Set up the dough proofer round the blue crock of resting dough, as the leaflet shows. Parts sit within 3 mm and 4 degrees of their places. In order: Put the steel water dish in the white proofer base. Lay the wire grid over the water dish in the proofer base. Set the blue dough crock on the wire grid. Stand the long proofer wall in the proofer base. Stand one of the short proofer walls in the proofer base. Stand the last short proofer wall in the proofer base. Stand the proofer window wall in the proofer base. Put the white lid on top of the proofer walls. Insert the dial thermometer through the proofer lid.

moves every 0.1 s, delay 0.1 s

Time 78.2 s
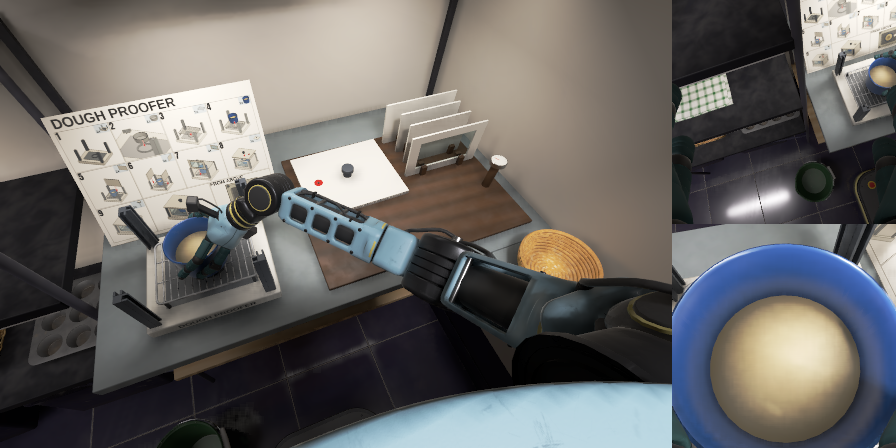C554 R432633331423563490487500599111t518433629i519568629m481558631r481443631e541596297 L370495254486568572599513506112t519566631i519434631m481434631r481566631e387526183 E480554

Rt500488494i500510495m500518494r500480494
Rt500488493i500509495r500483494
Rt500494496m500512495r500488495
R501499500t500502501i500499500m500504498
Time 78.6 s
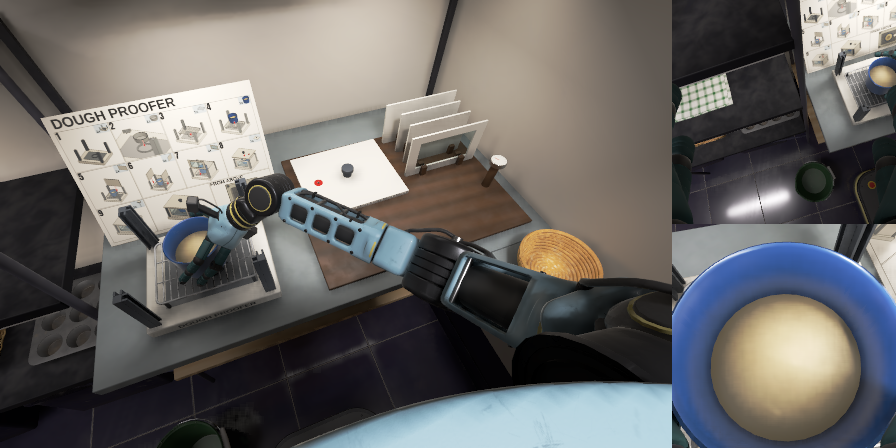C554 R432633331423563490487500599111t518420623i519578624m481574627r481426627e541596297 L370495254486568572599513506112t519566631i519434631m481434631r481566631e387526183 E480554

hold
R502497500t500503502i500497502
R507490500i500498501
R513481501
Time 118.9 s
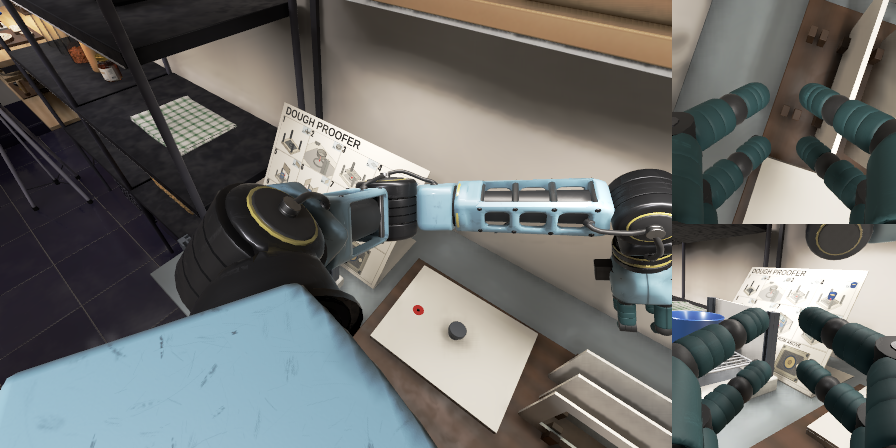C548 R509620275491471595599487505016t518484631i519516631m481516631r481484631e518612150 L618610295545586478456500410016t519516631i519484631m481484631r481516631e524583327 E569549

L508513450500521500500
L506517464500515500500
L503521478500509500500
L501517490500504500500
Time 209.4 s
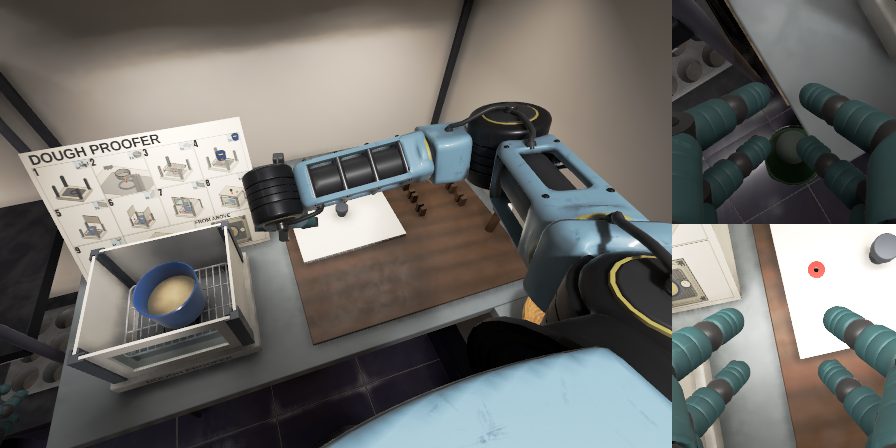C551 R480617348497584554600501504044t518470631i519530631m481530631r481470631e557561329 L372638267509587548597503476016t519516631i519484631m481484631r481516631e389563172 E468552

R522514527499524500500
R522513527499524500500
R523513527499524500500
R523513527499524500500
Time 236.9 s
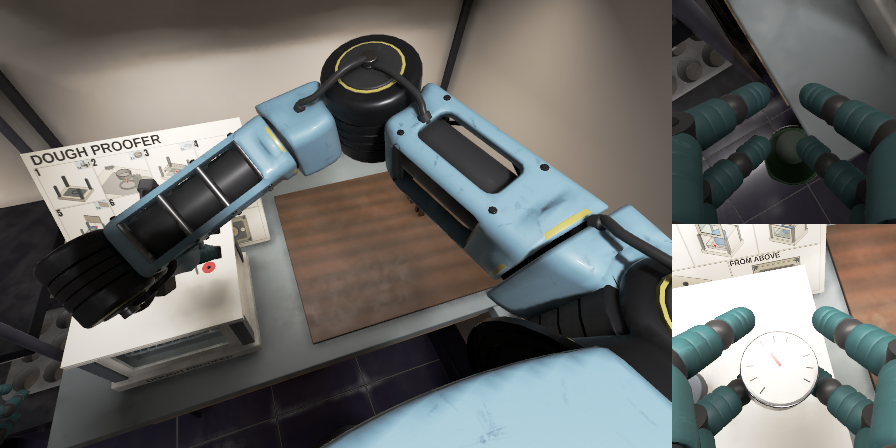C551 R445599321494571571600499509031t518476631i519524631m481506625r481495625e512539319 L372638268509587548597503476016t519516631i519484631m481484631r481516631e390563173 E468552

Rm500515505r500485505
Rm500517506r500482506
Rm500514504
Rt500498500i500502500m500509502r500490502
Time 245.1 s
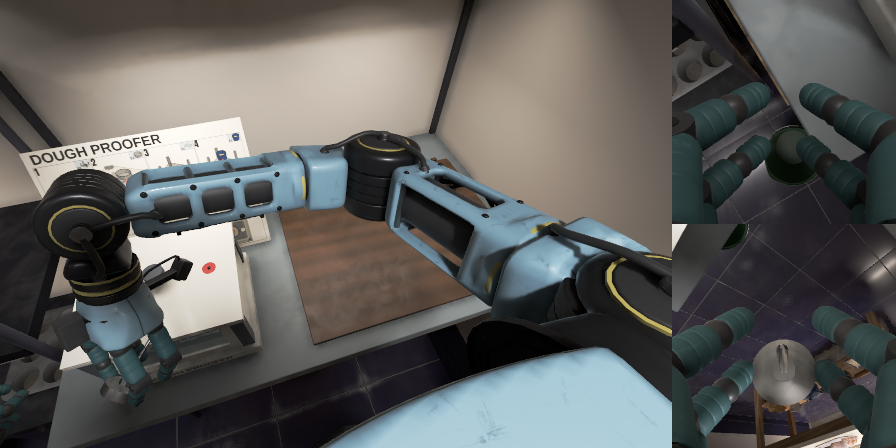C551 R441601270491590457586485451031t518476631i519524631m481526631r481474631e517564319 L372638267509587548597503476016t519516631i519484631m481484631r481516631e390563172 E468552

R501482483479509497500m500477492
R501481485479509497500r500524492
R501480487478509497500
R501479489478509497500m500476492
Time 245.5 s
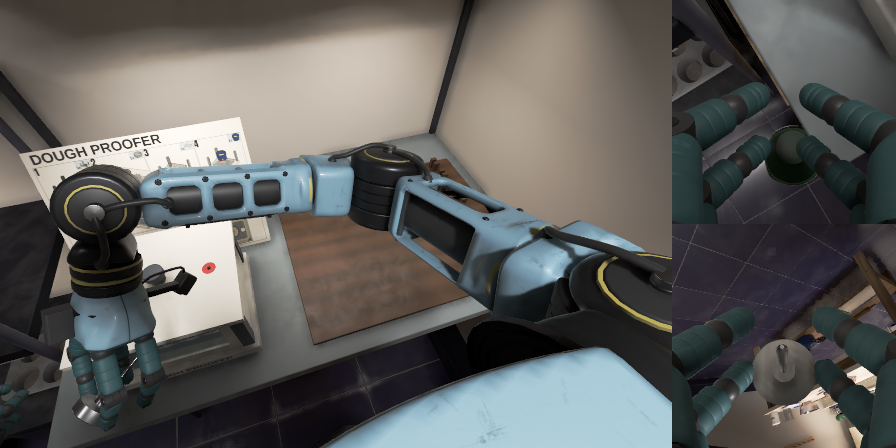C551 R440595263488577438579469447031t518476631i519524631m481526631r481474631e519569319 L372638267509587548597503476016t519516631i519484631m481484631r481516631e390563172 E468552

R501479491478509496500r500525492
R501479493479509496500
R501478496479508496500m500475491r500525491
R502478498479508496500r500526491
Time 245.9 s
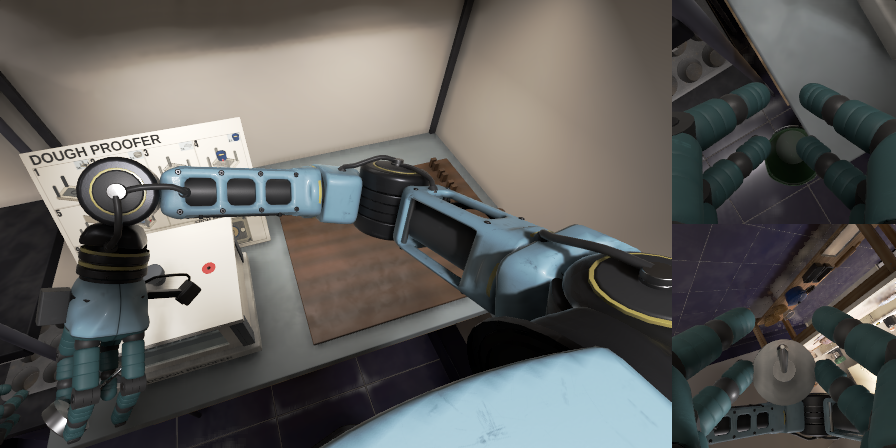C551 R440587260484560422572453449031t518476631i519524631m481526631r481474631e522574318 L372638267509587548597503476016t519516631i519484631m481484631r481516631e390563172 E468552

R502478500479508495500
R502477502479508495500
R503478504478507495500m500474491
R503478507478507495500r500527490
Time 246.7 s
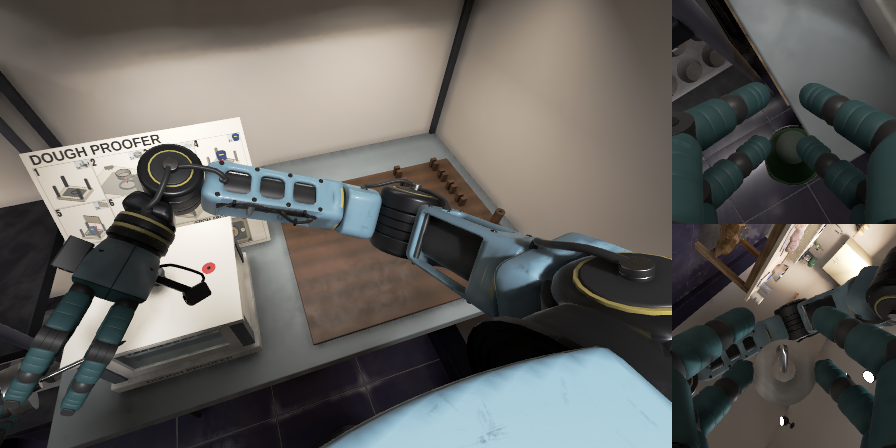C551 R440572262473519406557424468031t518476631i519524631m481526631r481474631e529584316 L372638267509587548597503476016t519516631i519484631m481484631r481516631e390563172 E468552

R505482517479506494500
R506482519478505495500m500472489r500528489
R507483520478505495500r500529489
R507485522479505495500
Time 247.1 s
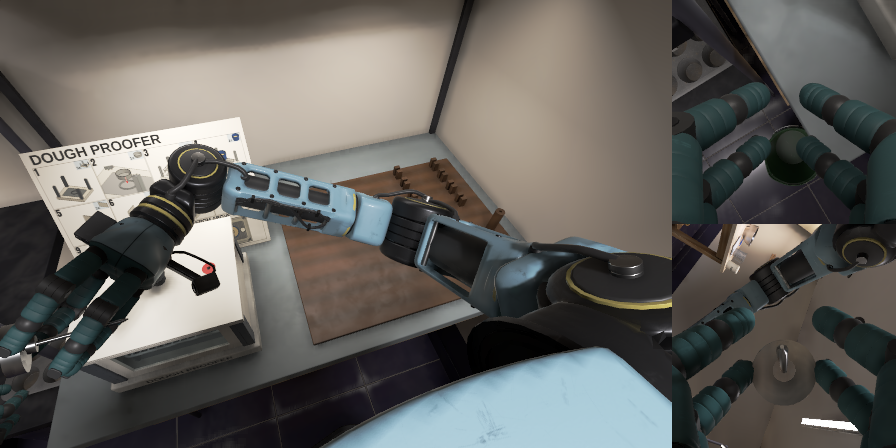C551 R441564269466495406549414487031t518476631i519524631m481526631r481474631e534589314 L372638267509587548597503476016t519516631i519484631m481484631r481516631e390563172 E468552

R508486524479505495500
R509488525479504495500m500471489e512515490
R510489527479504495500r500530488
R510491528479504496500
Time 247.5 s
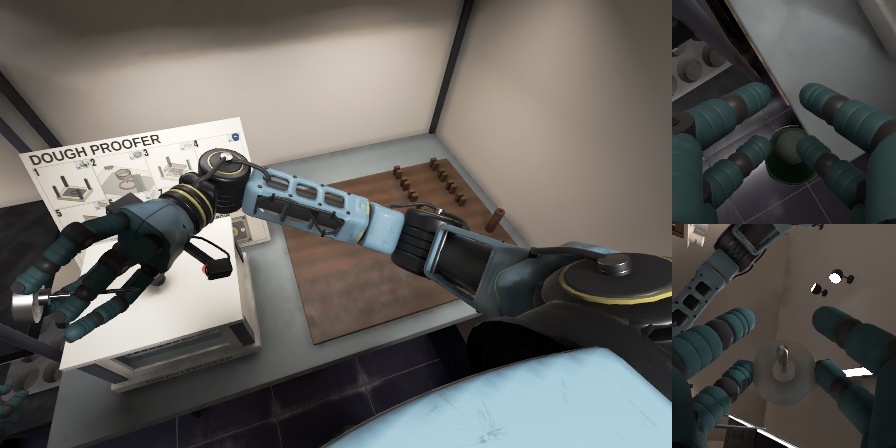C551 R443559277460475412543410506031t518476631i519524631m481526631r481474631e539594311 L372638267509587548597503476016t519516631i519484631m481484631r481516631e390563172 E468552

R511492529479504496500m500471488
R513493530479504496500m500470488r500531488
R514495531479504496500
R515496532479503497500
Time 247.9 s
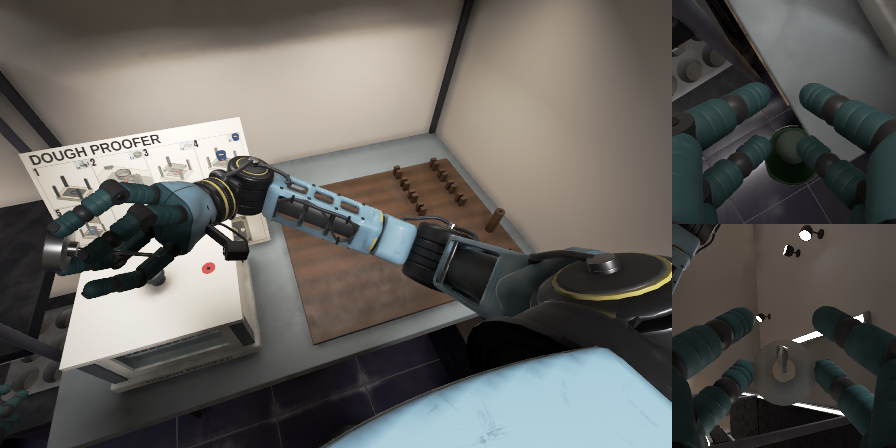C551 R446556286455459421540411523031t518476631i519524631m481526631r481474631e543597309 L372638267509587548597503476016t519516631i519484631m481484631r481516631e390563172 E468552

R516498533479503497500r500531487
R517500533479503497500m500469488r500532487
R518502533479503497500
R520503533479503498500m500469487
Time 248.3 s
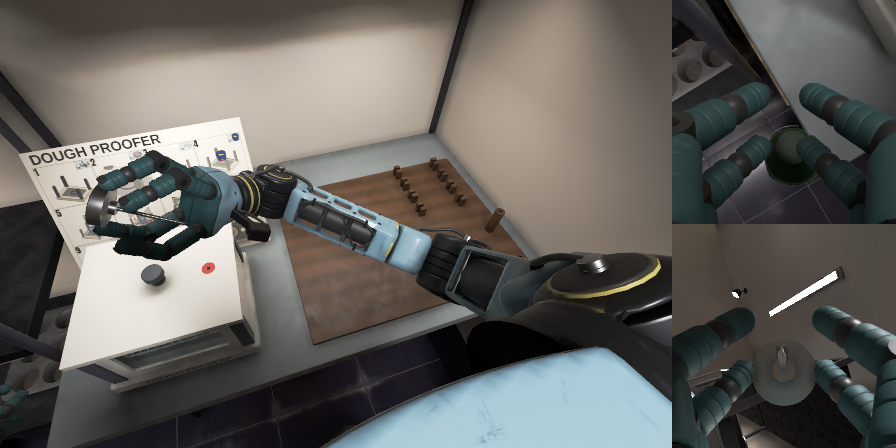C551 R451555299449442436537419545031t518476631i519524631m481526631r481474631e550601305 L372638267509587548597503476016t519516631i519484631m481484631r481516631e390563172 E468552

R521504534480503499500
R522506534480502499500r500533486
R521506531481502499500m500468487
R519506526484502499500
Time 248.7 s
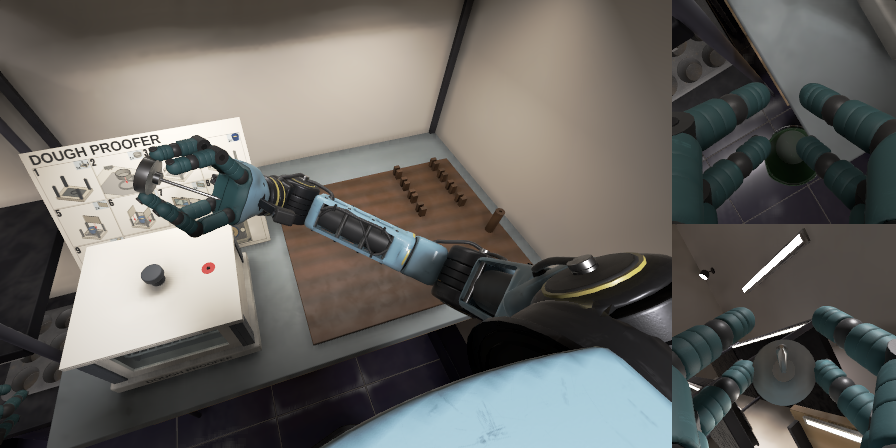C551 R458557311446430453537430562031t518476631i519524631m481526631r481474631e556603301 L372638267509587548597503476016t519516631i519484631m481484631r481516631e389563172 E468552

R514504518489501500500
hold
Rm500467486r500534485
R502500500
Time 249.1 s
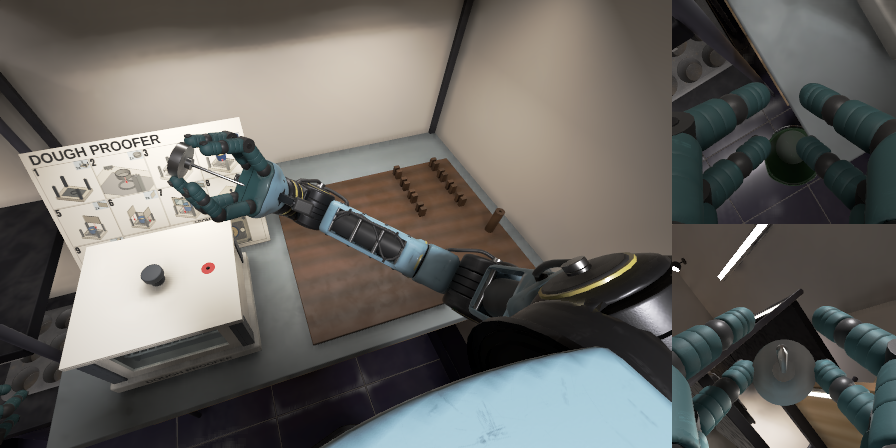C551 R461558317445425462537438569031t518476631i519524631m481525631r481474631e558604300 L371638267509587548597503476016t519516631i519484631m481484631r481516631e389563172 E468552

hold
hold
Rr500535485 L514483509502501492500t500506500i500493500m500494500r500506500
Rm500466485r500535484 L526467519504502485500t500518500i500482500m500482500r500518500
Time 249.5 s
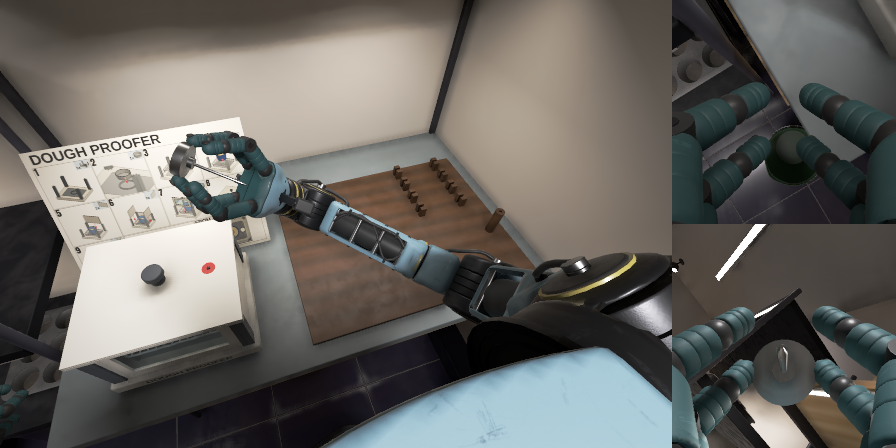C551 R462558317445425463537439570031t518476631i519524631m481526631r481474631e558604299 L372637268511587549597501476018t519518631i519483631m481483631r481517631e389563172 E468552

L535454528505504479500t500518500i500482500m500482500r500518500
L538450530505504477500t500512500
Rr500536484 L538449531506505476500
Rm500465485 L539449531506505476500
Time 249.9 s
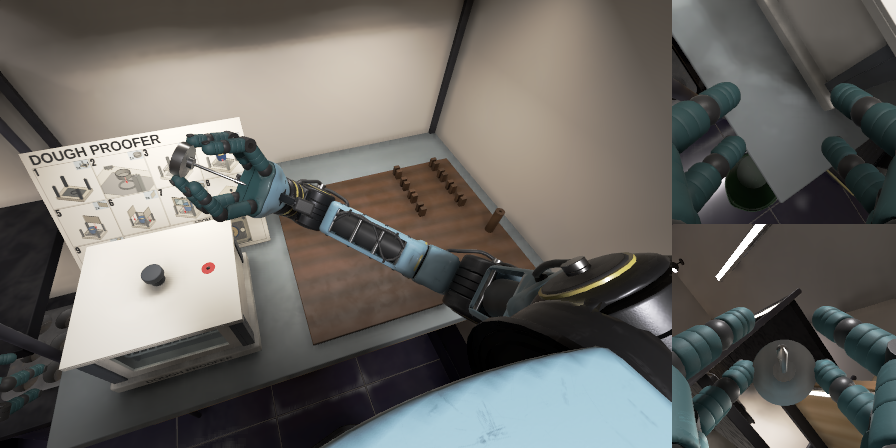C551 R462558317445425463537439570031t518476631i519524631m481526631r481474631e558604299 L384621277533578553594479472052t519535631i519466631m481466631r481534631e389567176 E468552

Rr500536483 L539449531506505476500
L539449530506505476500
Rm500465484 L539450530506504476500
L539450530506504476500
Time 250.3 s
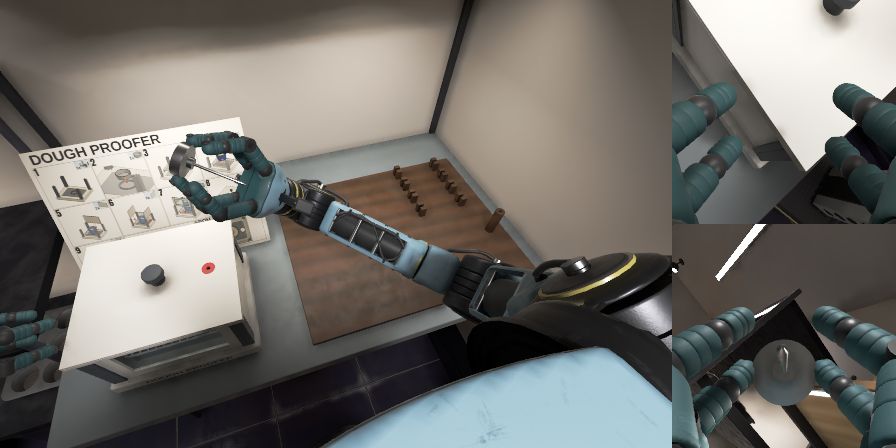C551 R462558317445425463537439570031t518476631i519524631m481526631r481475631e558604299 L398604288556562555583456465053t519535631i519465631m481465631r481535631e389574184 E468552

Rm500464484r500537483 L539450530506504477500
L539450530506505477500
Rr500537482 L539451530506504477500
L539451530506504476500
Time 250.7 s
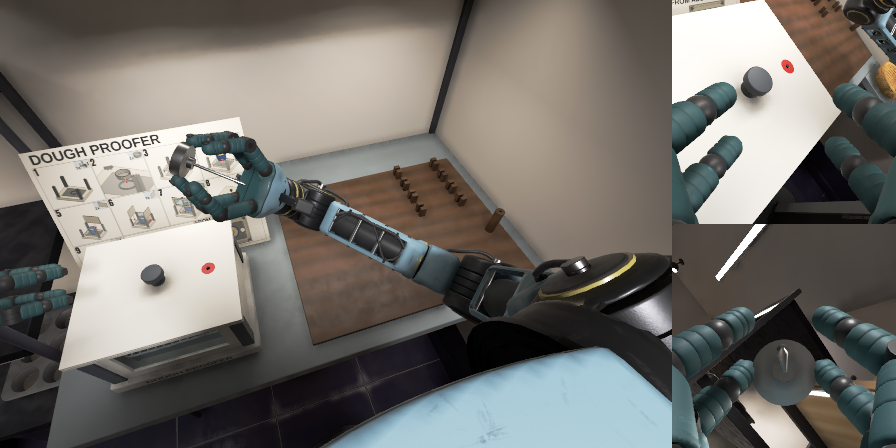C551 R462558317445425463537439570031t518476631i519524631m481525631r481475631e558604299 L409589297571544555569441459053t519535631i519465631m481465631r481535631e389578192 E468552

Rm500463483 L539451530506504476500
L539451530506504476500
Rr500538482 L540451530506504476500
L539451531506504476500
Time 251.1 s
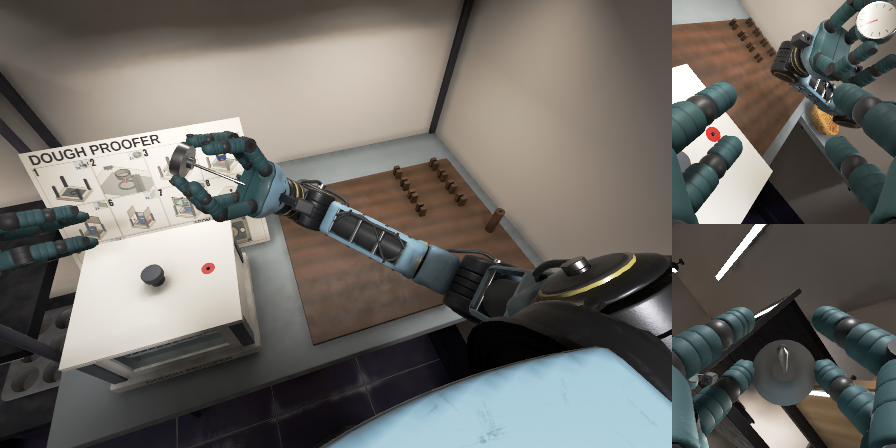C551 R462558317446425463537439570031t518476631i519524631m481525631r481475631e558604299 L422572307582519553548427452053t519535631i519465631m481465631r481535631e392583205 E468552

L540451530506504476500
L538454529506504478500
Rm500462482 L527467519504502484500
L515483510
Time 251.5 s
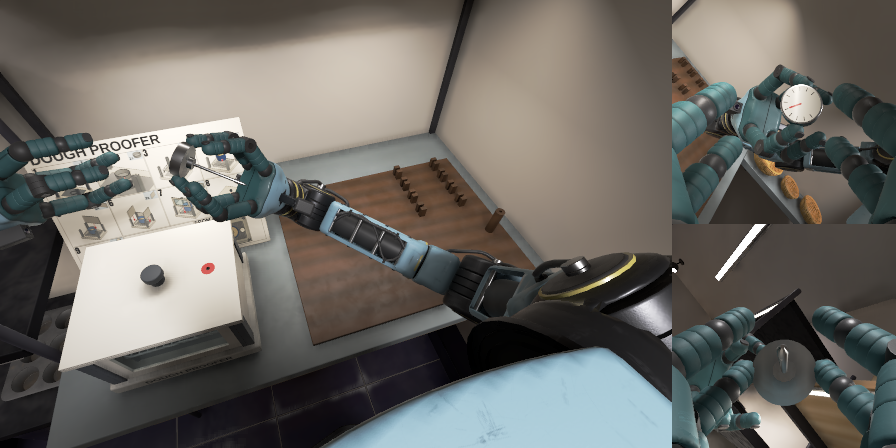C552 R462558317446425463537439570031t518476631i519524631m481525631r481475631e558604299 L436555318587492549524420444053t519535631i519465631m481465631r481535631e399588221 E468552

L505494502
Rr500539481
hold
hold
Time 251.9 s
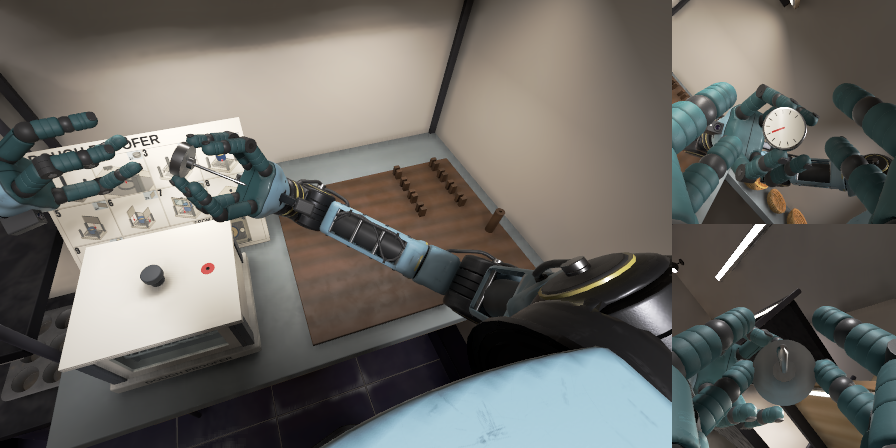C551 R462558317445425463537439570031t518476631i519524631m481525631r481475631e558604299 L437553319586489549521420444053t519535631i519465631m481465631r481535631e399588222 E468552

hold
Rm500461481
L500500498
L500500498
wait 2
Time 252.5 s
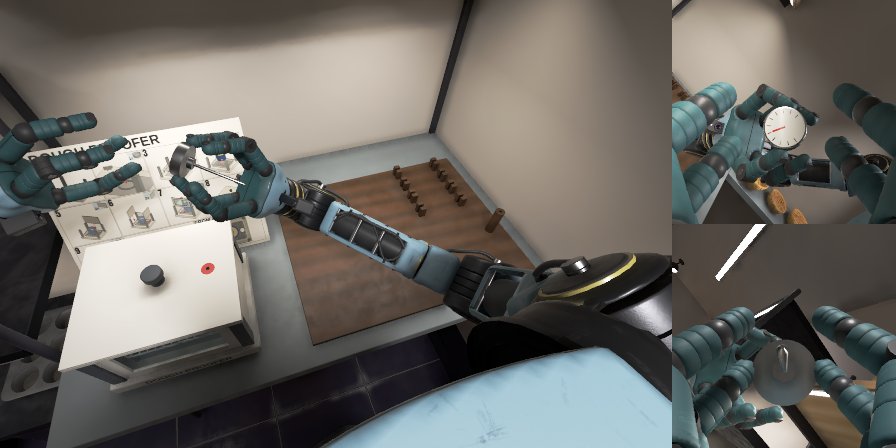C552 R462558317446425463537439570031t518476631i519524631m481525631r481475631e558604299 L437553319586489549521420444053t519535631i519465631m481465631r481535631e399588221 E468552

hold
L521501502502501500500
L539503505503501501500
L543503506
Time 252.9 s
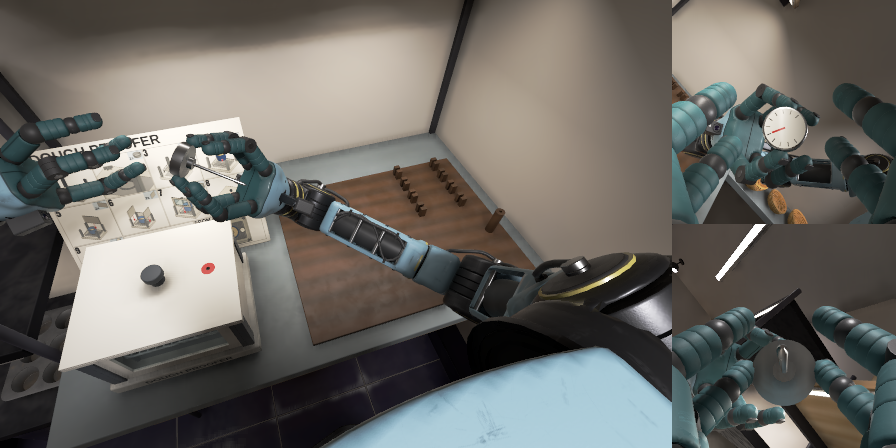C552 R462558317445425463537439570031t518476631i519524631m481525631r481475631e558604299 L442554320587488548521421443053t519535631i519465631m481465631r481535631e401589223 E468552

L535503504
L523502502
L517502501
L512501500
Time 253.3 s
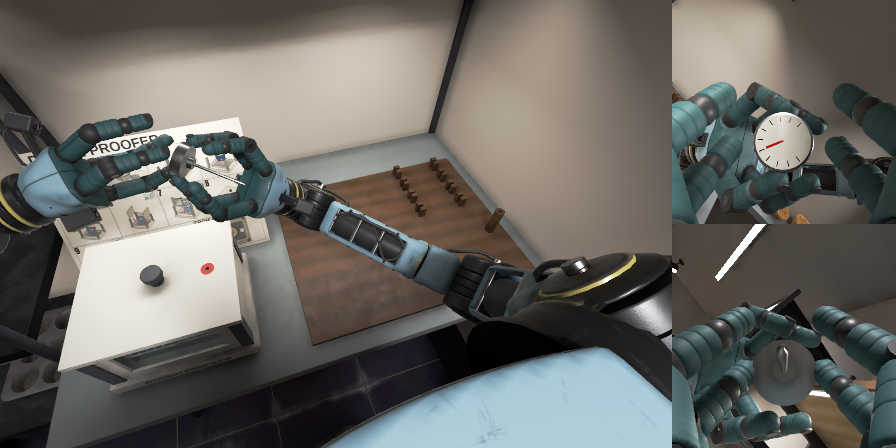C552 R462558317446425463537439570031t518476631i519524631m481525631r481475631e558604299 L451555322587488548522422442053t519535631i519465631m481465631r481535631e403591224 E468552

L509501500
hold
L503500499500501500500
hold
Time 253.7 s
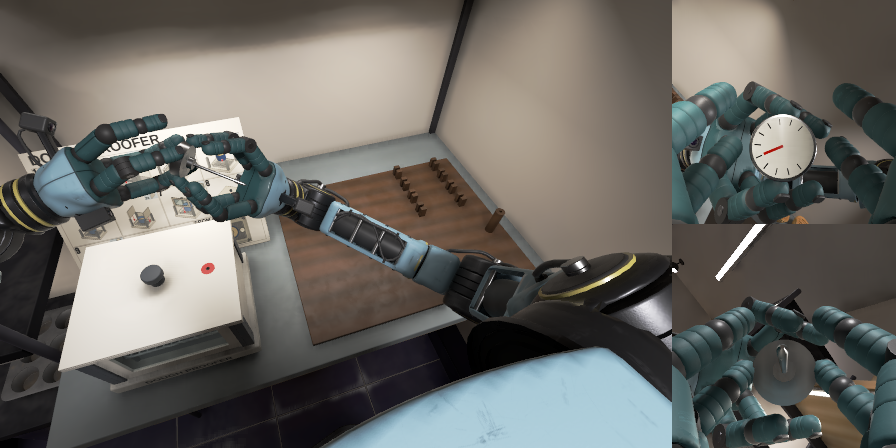C552 R462558317446425463537439570031t518476631i519524631m481525631r481475631e558604299 L454555322587488548522422442053t519535631i519465631m481465631r481535631e404591225 E468552

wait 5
L500499498
hold
hold
L501499499
L501499499
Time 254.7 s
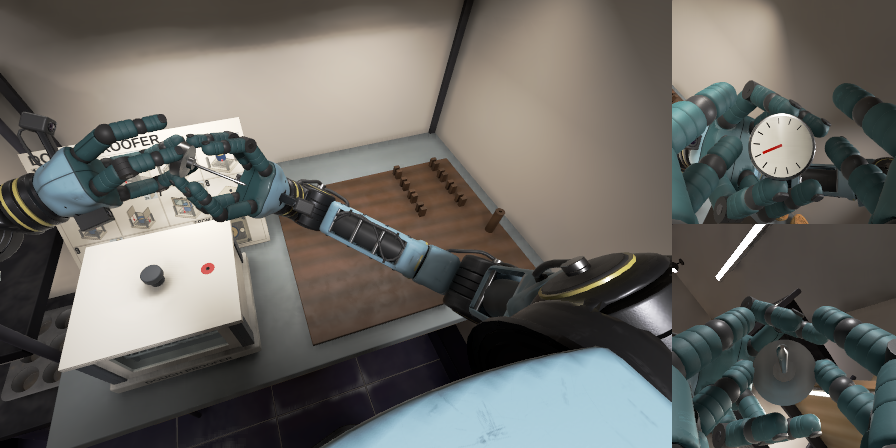C552 R462558317446425463537439570031t518476631i519524631m481525631r481475631e558604299 L454555322587488547521422442053t519535631i519465631m481465631r481535631e404591225 E468552

hold
Lt500494500i500506500m500506500r500494500
Lt500497500i500504500m500504500r500496500
Lt500488498i500518497m500518497r500482497
Lt500495500i500505500m500505500r500495500
Lt500496500i500504500m500499500r500496500
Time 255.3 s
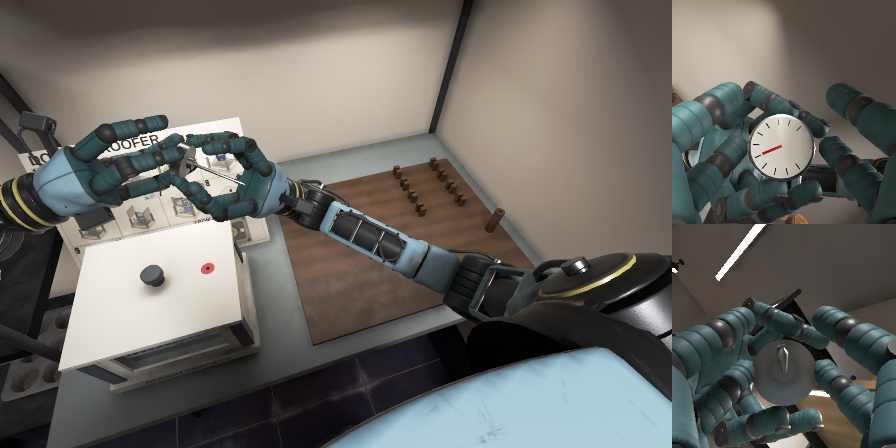C552 R462558317446425463537439570031t518476631i519524631m481525631r481475631e558604299 L453555322587488547521422442035t519527630i519475630m481472631r481526631e404591225 E468552

Lt500496499i500506499m500509498r500491498
Lt500487496i500521493m500524492r500477492
Lt500481493i500529487m500534486r500468486
Lt500488496i500519492m500529490r500473490
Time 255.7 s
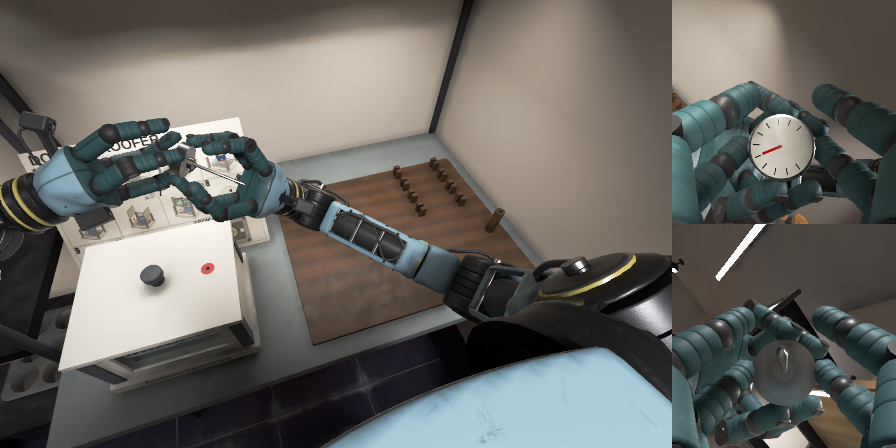C552 R462558317446425463537439570031t518476631i519524631m481525631r481475631e558604299 L454555322587488547521422442013t519517628i519488627m481473631r481525631e404591225 E468552

Lt500510504i500483506m500503501r500499501
Lm500504501
Lt500511504
Lm500506500r500497500
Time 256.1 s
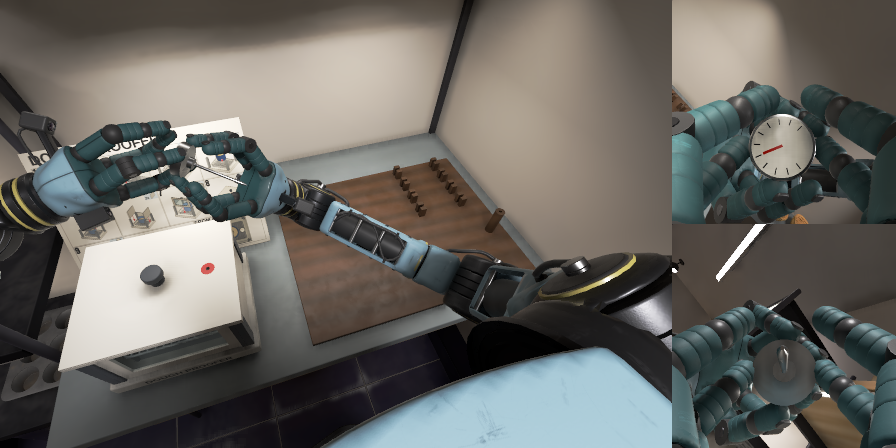C552 R462558317446425463537439569031t518476631i519524631m481525631r481475631e558604299 L453555322587488548521422442019t519520630i519485629m481472632r481526631e404591225 E468552

Lm500507499r500496499
hold
Rt500488500i500512499m500472487r500528487 Lm500508498r500495499
Rm500474488r500526488 Lm500509498
Rt500490500i500510500m500476489r500524489 Lr500494499
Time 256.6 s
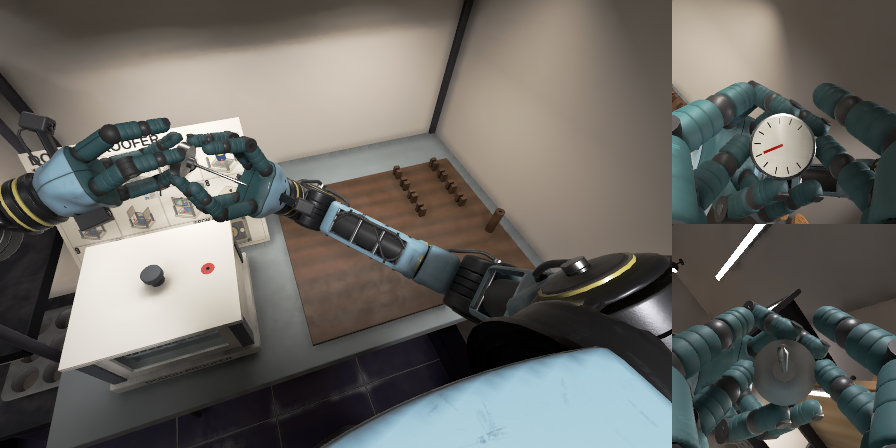C552 R462558317446425463537439569037t518473631i519526631m481526631r481475631e558604299 L453555322587488547521422442031t519524631i519476631m481473632r481527632e404591225 E468552

Ri500505500m500477490r500522490 Lm500510498
Rm500479492r500520492 Lr500493499
Rm500481493r500518493 Lm500511497
Rm500482494r500516494 Lr500493498
Rm500484494r500514495 Lm500512497r500492498
Rm500486495r500513496 Lm500513497
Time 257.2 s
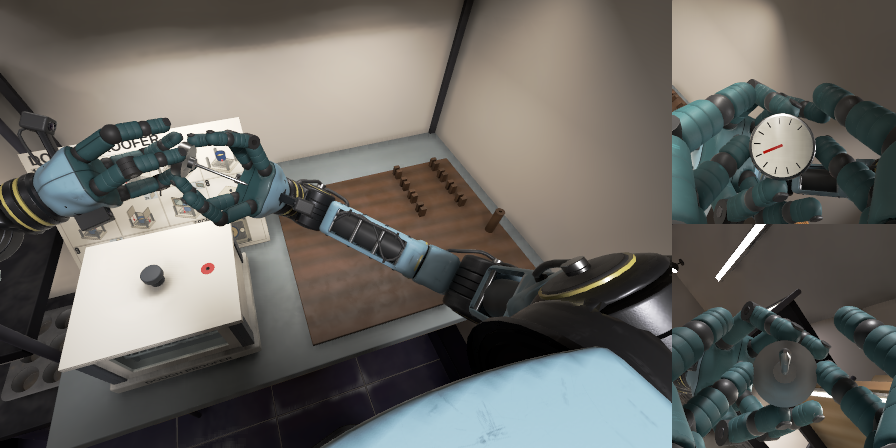C552 R462558317446425463537439570056t518463631i519536631m481526630r481474629e558604299 L454555322587488547521422442031t519524631i519476631m481473632r481526631e404591225 E468552

Rm500488496r500511497 Lr500492498
Rm500489497r500509498 Lm500514496
Rm500491498r500507498 Lm500515496r500491498
Rm500493498r500505499
Rm500495499r500503499 Lm500515496
Rm500497500r500502500 Lm500516495
Rm500498500r500500501 Lr500490497
Rm500499500r500498501 Lm500517495
